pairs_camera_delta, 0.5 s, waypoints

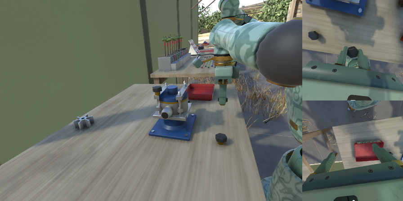R 388 -260 819, 11 93 36, -28 38 -88, 110. L 252 -6 556, 12 93 36, 41 -38 83, 29. Base. Camera 309, -11 -93 -36

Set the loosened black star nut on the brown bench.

R: position x=+0 y=+0 z=+0 | L: position x=+8 y=+59 z=+23 rotation rx=+3.4 ry=+25.2 rz=+9.9 grip=-28 | base forward=+0 left=+0 turn_left=+0.0
